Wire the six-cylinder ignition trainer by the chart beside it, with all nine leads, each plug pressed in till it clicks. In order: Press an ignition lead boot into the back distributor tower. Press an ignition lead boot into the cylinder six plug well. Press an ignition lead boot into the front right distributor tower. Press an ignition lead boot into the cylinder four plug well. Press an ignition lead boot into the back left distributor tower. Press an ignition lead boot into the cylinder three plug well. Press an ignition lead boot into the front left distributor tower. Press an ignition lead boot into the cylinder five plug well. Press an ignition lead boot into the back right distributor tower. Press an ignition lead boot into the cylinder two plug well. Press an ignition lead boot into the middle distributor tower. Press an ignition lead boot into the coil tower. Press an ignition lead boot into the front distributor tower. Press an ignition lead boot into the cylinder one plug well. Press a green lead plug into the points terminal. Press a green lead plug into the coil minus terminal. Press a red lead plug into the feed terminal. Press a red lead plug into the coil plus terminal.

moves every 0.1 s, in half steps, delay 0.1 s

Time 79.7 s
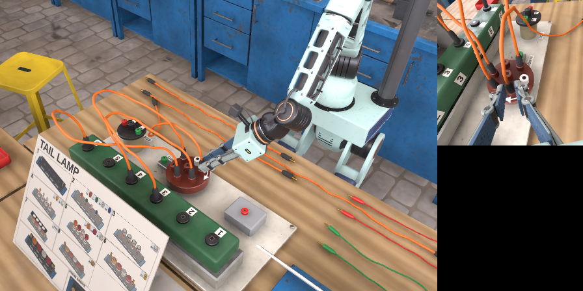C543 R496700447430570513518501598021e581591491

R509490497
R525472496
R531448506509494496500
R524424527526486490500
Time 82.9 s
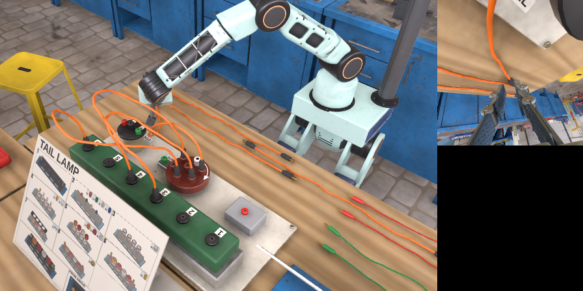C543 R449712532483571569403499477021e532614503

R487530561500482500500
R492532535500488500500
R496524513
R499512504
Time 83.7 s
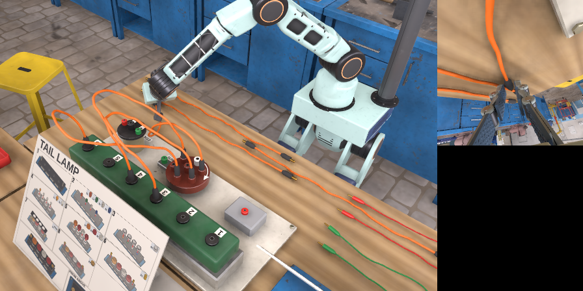C543 R447718541477571567405499467021e531614506

R500500500500500500479
hold
hold
hold
hold
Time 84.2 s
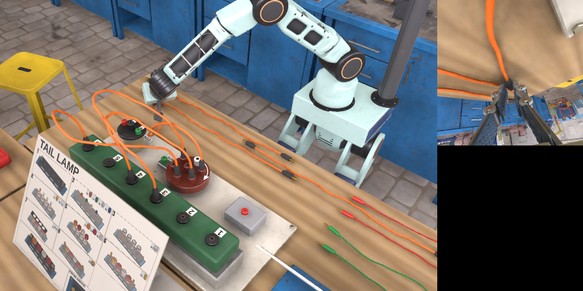C543 R447718541477571567405499467014e531614506

hold
hold
R498494498
R496490497
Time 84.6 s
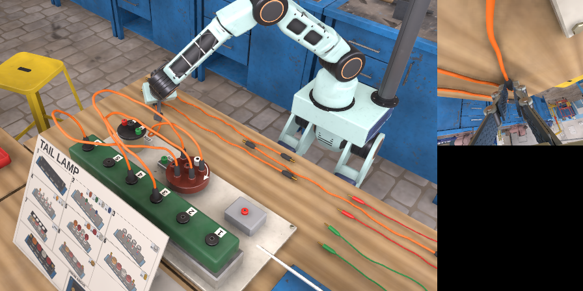C543 R447718541477571567405499467013e531614506

R489492496
R483498495
R487506496
R492506497
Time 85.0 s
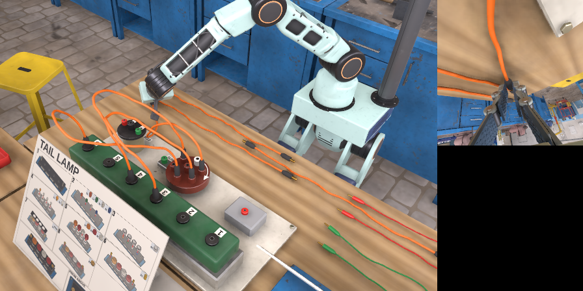C543 R445717540477571567405499468013e530615506

R498504500
R498502500
hold
hold
R500500500500500500514
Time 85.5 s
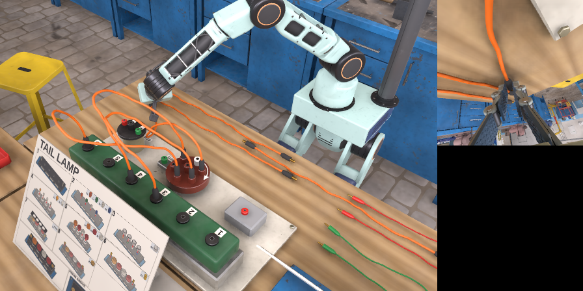C543 R444718539477571567405499467013e529616506

R500500500500500500508
hold
hold
hold
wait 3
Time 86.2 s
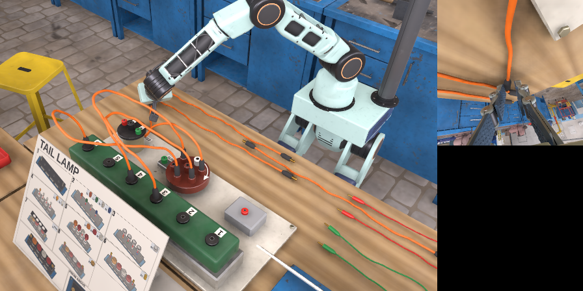C543 R444718539477571567405499467021e529616506

hold
R500508500
R500514500
R500512500
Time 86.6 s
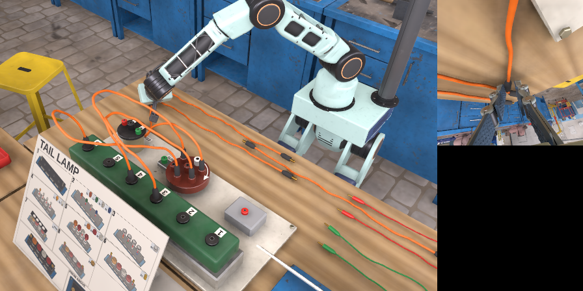C543 R444719540477571567405499468022e528617505

hold
hold
R500502498500500500490
R500502498500500500490
R500502498500500500490
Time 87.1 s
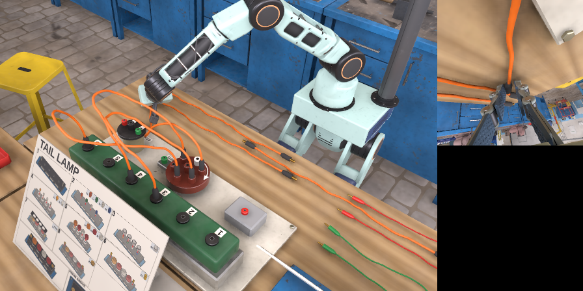C543 R444720540476571567405499468021e528617505

R500502500498500500483
hold
hold
R500482498498502500500
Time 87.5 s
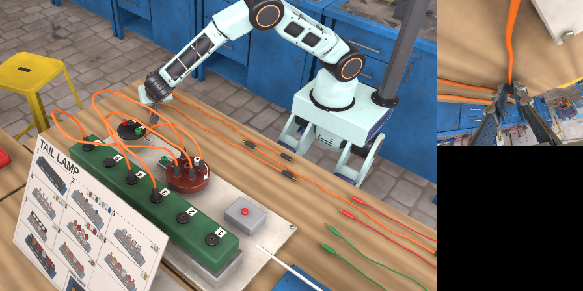C543 R444720539476571566405499468015e528617505

R499444496492502497500
R493412481479506494500
R490404454463514489500
R486412428454516486500
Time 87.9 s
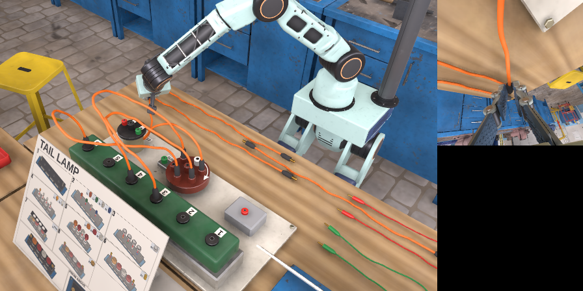C543 R444709537479576562405499469014e531611510

R487426414451516487500
R486436408451516489500
R485444402451516491500
R484450399451516491500
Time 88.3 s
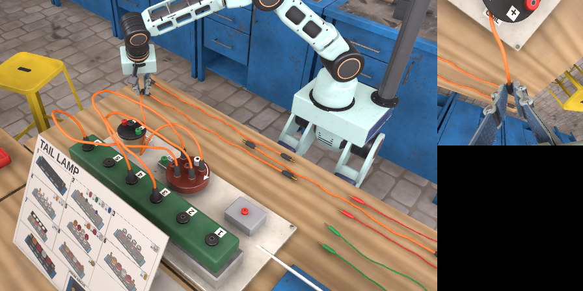C543 R441691518494595530402499483014e528612519

R484452396448518493500
R485456394446518494500
R485460394448516497500
R487464394449516499500
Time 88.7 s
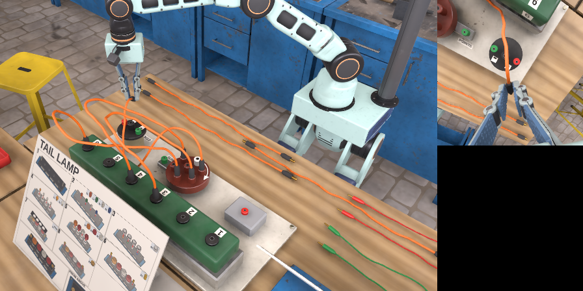C543 R438681498499600497400499494014e523618521

R487466392447516501500
R485472390447516503500
R484480383447518503500
R485496381448518505500
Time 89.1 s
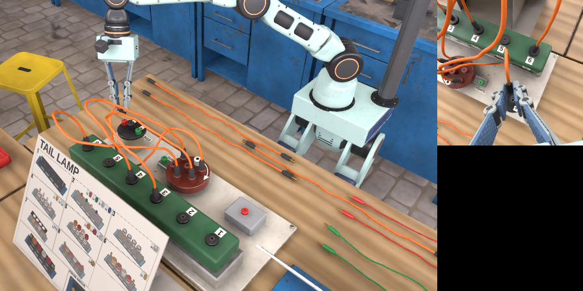C543 R435673472496590457400499507014e522620525

R484514383448518507500
R487530402458514507500
R490544433477508504500
R495540460
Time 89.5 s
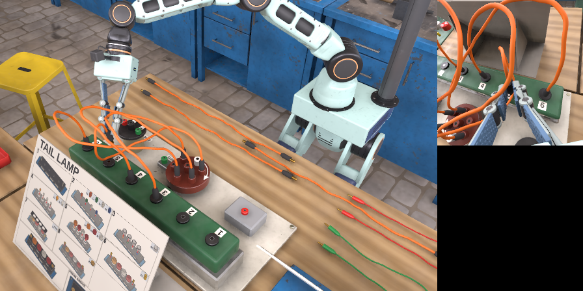C543 R432676451489573433401500517014e523618528

R497522483
R501506496
hold
hold
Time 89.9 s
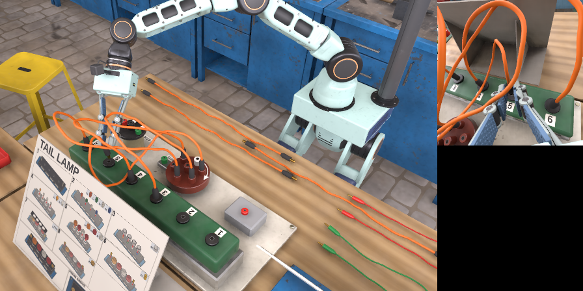C543 R432681446487571431402500518014e521620527

hold
R500508500496500511500
R502516500494500521500
R502514502495500517500
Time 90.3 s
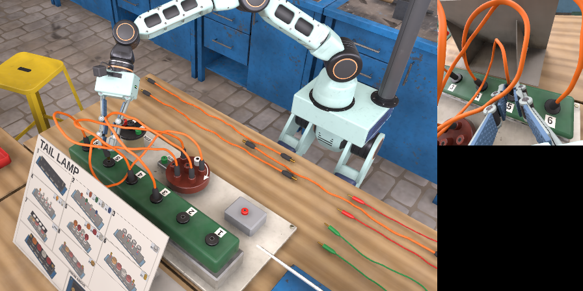C543 R432682446483569429402495518014e522619528

R502508500
R500506500500500500500
R502504502
R502502500
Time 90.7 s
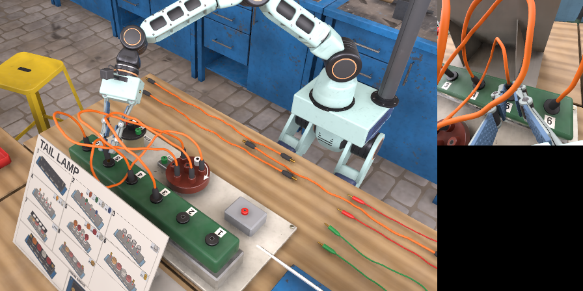C543 R432684446480567428402490518014e524617532

R499502496
R496502497
R496504501
R500506502
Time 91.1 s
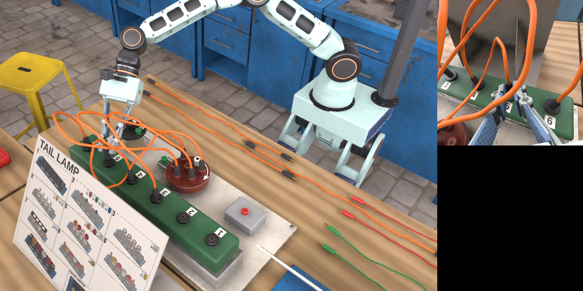C543 R432684446480567428402490518014e523617532

R500510500
R500510500
R500504500
hold
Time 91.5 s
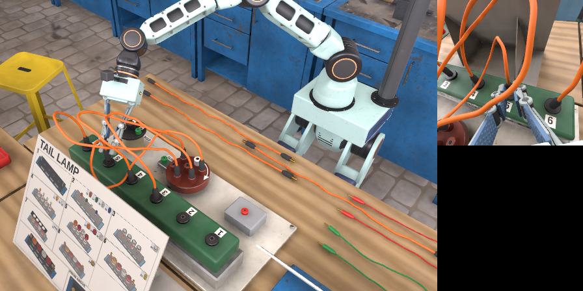C543 R432685446480567428402490518014e523617532

hold
R500512500
R500522502
R500530502
R500530502
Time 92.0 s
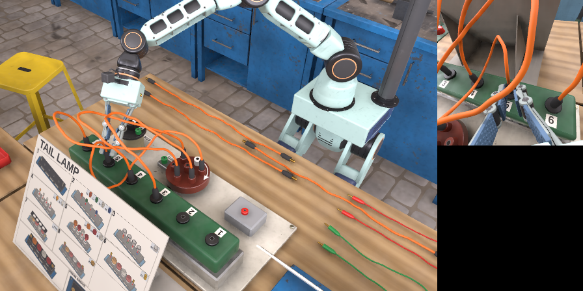C543 R432687446479566428402490518014e523618532

R500528500
R500524500
hold
hold
R500510500
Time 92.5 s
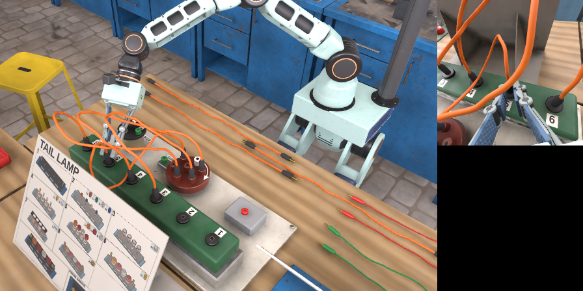C543 R432688446479565427402490519014e522618533

R500500500
R500498500
hold
hold
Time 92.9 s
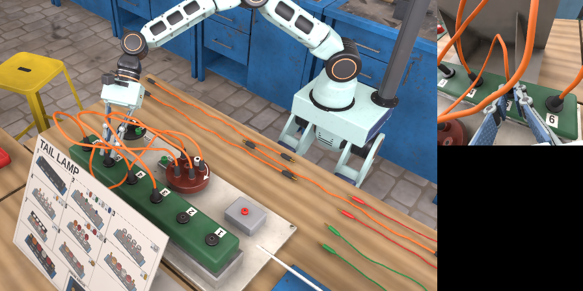C543 R432688446480567428402490518014e523618532

hold
hold
R500496502
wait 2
R500496502500500500514
R500496502500500500507
hold
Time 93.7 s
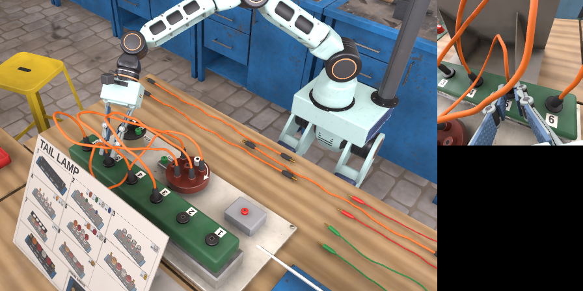C543 R432687446480567428402490518025e523618532

hold
hold
hold
R504492509
R510476526
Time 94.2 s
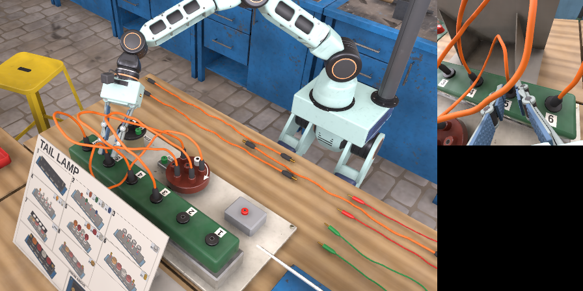C543 R432687446480567429402490518021e523618532

R514458555506496499500
R521448585521486496500
R535456598534478494500
R555478591540474493500
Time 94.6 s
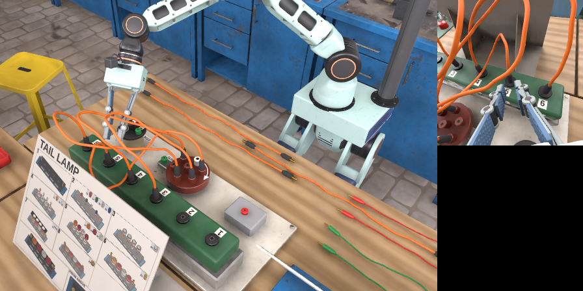C543 R436678461485574434401490511021e528611535

R577500571541472495500
R597512546543472498500
R611520526545474498500
R615522515547474500500e565448469
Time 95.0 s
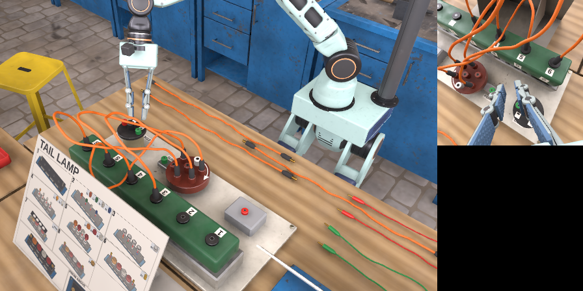C543 R450678473496589454401491492021e535603533

R620524509546472504500
R623524504546472506500
R624526500547472509500
R620526501545472510500
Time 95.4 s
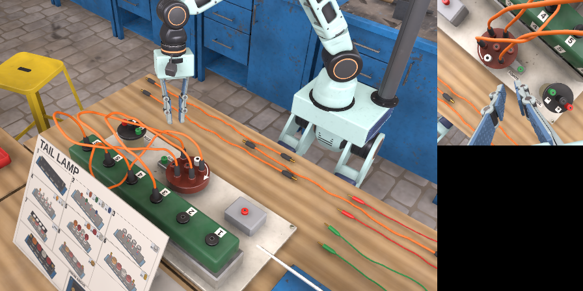C543 R476683476498599485405494471021e551592526

R618526501543474512500
R620526501540474515500
R618526499540474517500
R618526501537476519500
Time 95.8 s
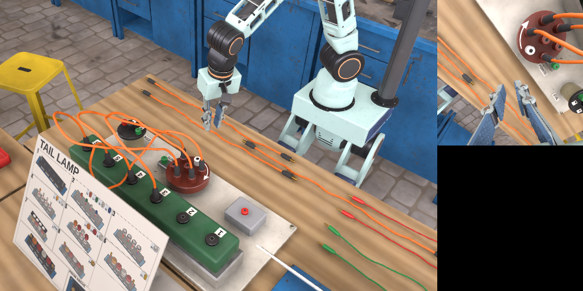C543 R501689476488598515413496451021e569585520

R616530501537476521500
R615534502535476522500
R615542504534476524500
R606550509530478524500
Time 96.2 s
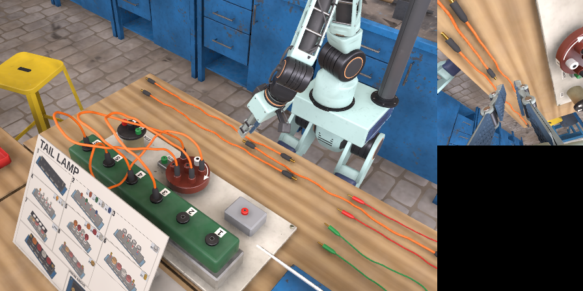C543 R527696476467587536424498435021e579583515

R579558510525480521500
R540560513518488515500
R512548510509494508500e467528445
R501524504
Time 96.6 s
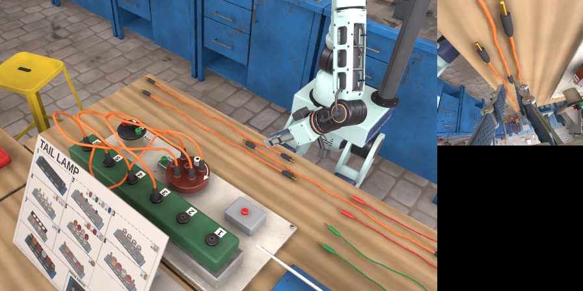C543 R544709479446571546435499424021e574589498

hold
hold
R500500500500500500500
hold
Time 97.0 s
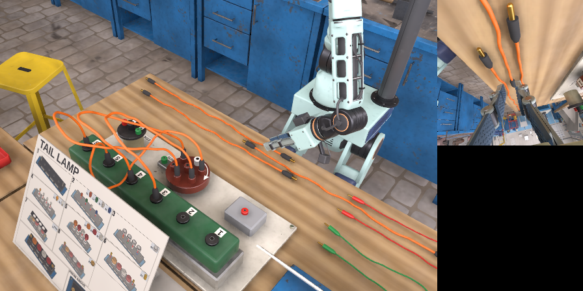C543 R544711479446571545435499424021e573589498

hold
R478504518
R455510535
R446514541500502500500
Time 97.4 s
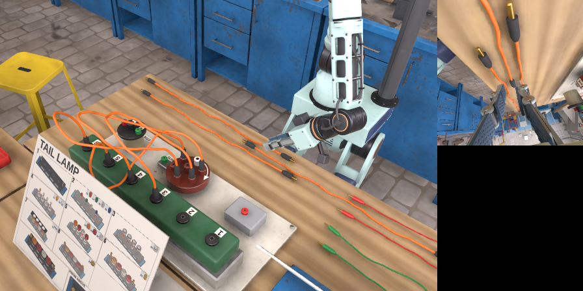C543 R541711482446571545435499424021e572589499

R451518538
R464522528
R478524518500500500500
R490522508
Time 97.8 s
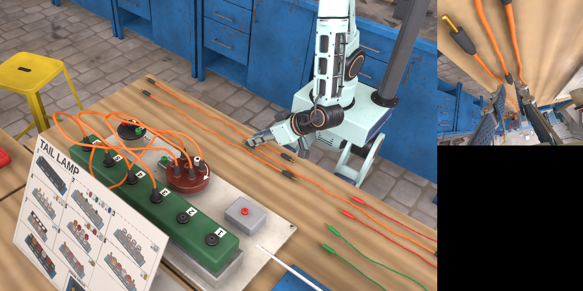C543 R531716489446571546434499425021e568590500

R496516501
R500508500
hold
R500500500
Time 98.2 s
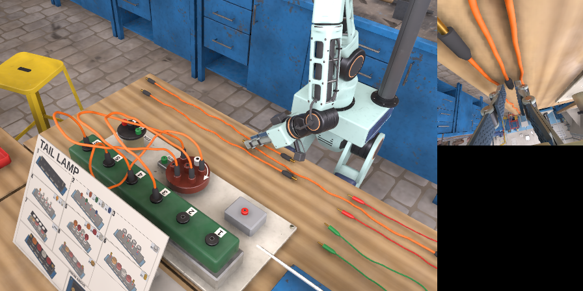C543 R530718490446571546434499425021e567591498

hold
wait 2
R500500500500500500479
hold
hold
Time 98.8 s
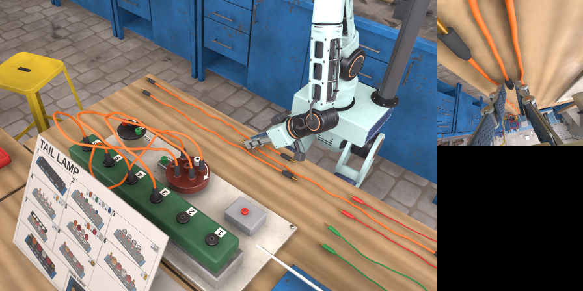C543 R530718490446571546434499425014e567591498

hold
hold
hold
R498498498
R497492495
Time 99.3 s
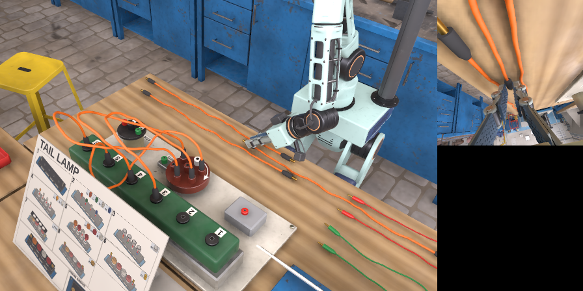C543 R530718489446571546434499425014e567591498

R492490488
R483494481
R481502480
R486506485
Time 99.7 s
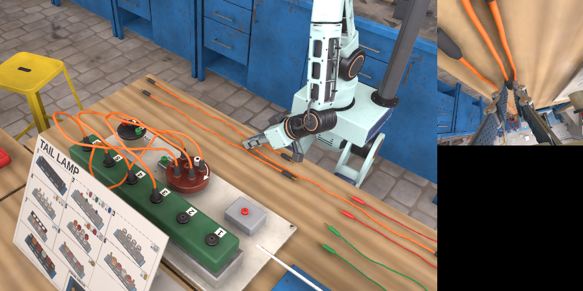C543 R527717486447571546434499425013e566592498

R495506493
R498504498
hold
hold
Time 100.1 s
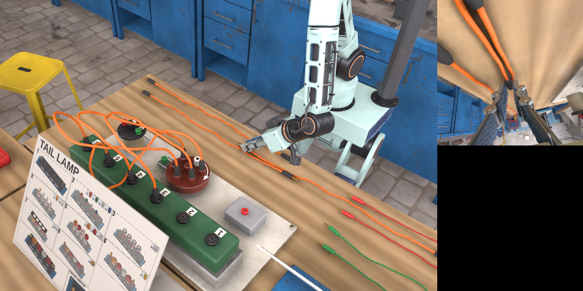C543 R527718485446571546434499425013e565593497

R500500500500500500515
R500500500500500500508
hold
hold
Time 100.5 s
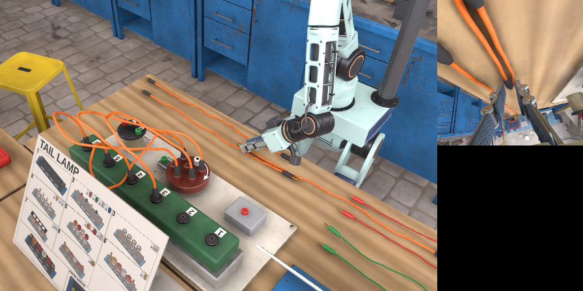C543 R527718485446571546434499425022e565593497

hold
R500508500
R500514500
R500512500
hold
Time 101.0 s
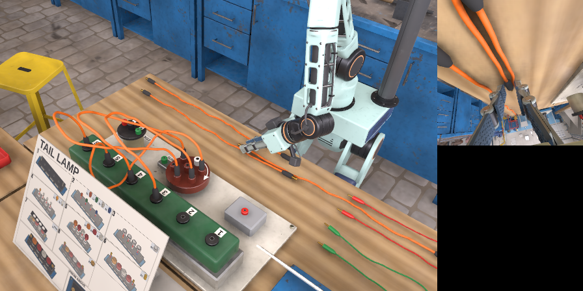C543 R526719485446570546434499425022e564593495

hold
hold
R502508502500500498478
hold
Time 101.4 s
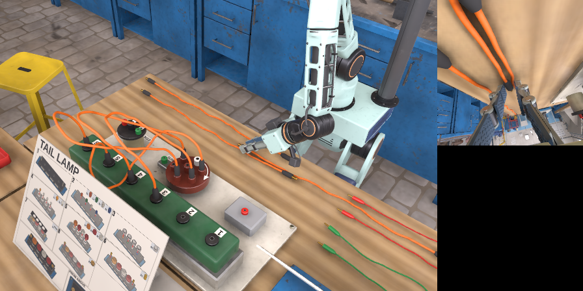C543 R526719485445570546434498425022e564594495

hold
hold
hold
hold
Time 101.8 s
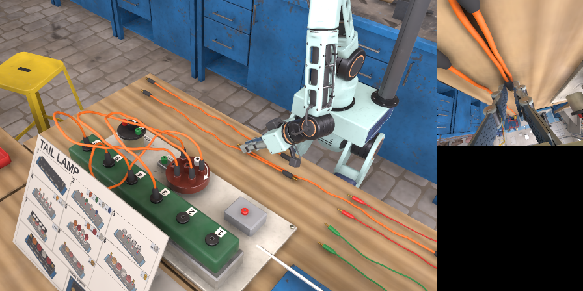C543 R526719485445570546434498425014e564594495

R500488502499502494500
R495452503494502489500
R475424502487504483500
R449418499476506473500
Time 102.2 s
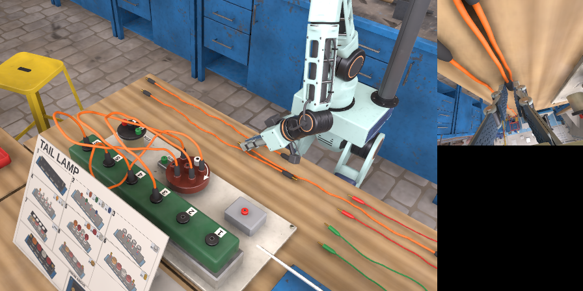C543 R526715485448573545434499425014e567590501

R426428495471508468500
R410434492468508466500
R400442492466506465500
R396450493465506467500
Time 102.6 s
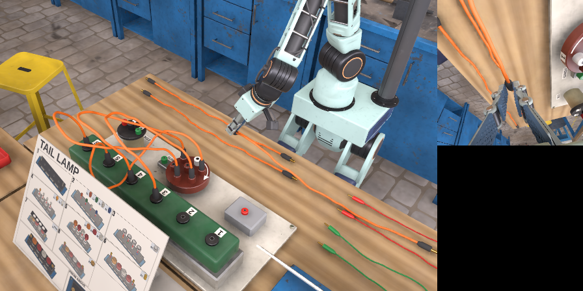C543 R512698484469590531430500429014e575583519

R396456491463506469500
R396460491463508469500
R394462491463508467500e389548531
R393464487461506467500
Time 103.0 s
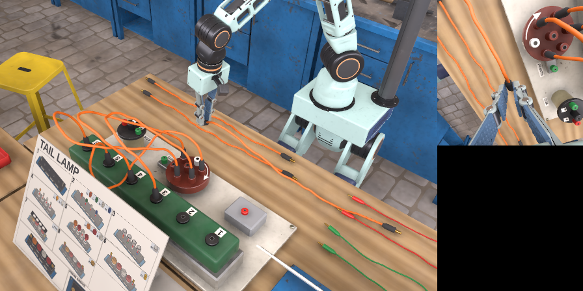C543 R489688482494600506426500433014e561587524

R398468482461508469500
R407472475465508471500
R423480464464506473500
R460496438462508473500
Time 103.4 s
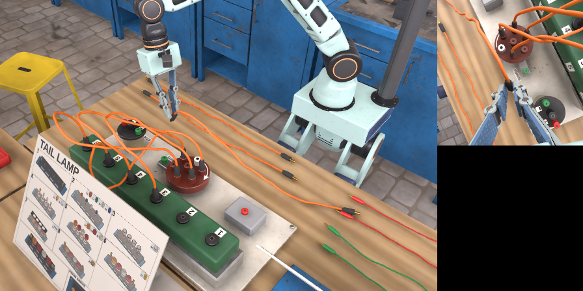C543 R464679478520595475422500438014e529610529

R496514418461508471500
R528538412459508468500
R544556423462508473500
R541560442477506484500
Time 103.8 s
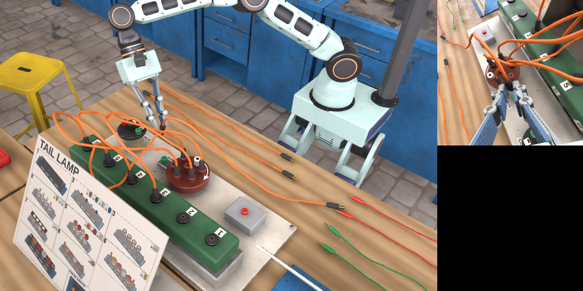C543 R463682464535580451419500441014e521621530

R531550463491502492500
R516530480498500498500
hold
hold
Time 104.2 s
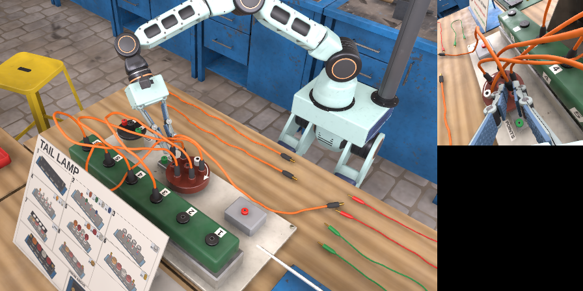C543 R469692455540571441417500444014e519623533

hold
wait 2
R502502498
hold
hold
